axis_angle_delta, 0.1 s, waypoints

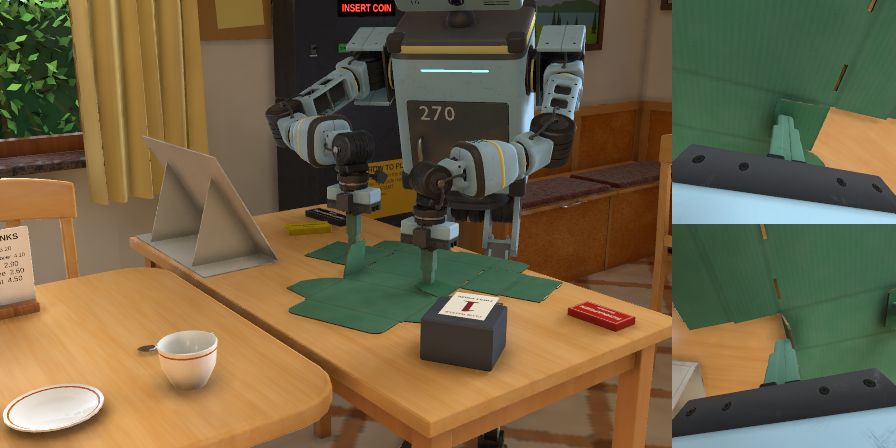R 535 -132 74, -1 0 -100, 24 97 0, 0. L 580 48 23, 1 0 -100, 23 97 0, 0. Base. Camera 2043 401 541, -90 -34 -26, -35 94 -1

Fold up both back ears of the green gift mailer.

right position: 0.5 2.1 0.0; rotation: 0.31 -0.95 -0.07 0.3; gripper: 0.0
left position: 0.0 0.0 -0.2; rotation: -0.67 0.73 -0.16 0.3; gripper: 0.1
base: -0.1 0.0 0.0
